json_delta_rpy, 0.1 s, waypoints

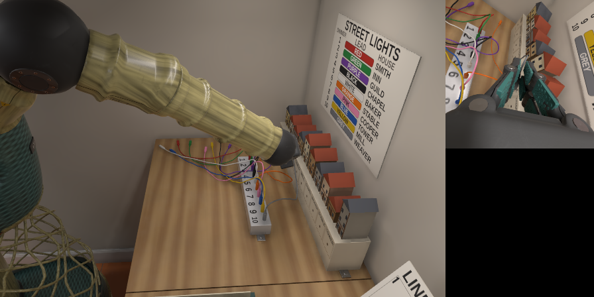R 912 -272 198, 54 62 -57, 84 -37 39, 10. Base. Camera 483 -939 718, 27 79 -55, 95 -32 1

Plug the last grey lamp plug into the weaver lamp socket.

{"arm": {"position": {"x": -7.0, "y": -25.7, "z": -0.5}, "rotation": {"roll": -12.4, "pitch": -4.0, "yaw": 14.5}, "grip": 0.00}, "base": {"forward": 0.0, "left": 0.1, "turn_left": 0.0}}
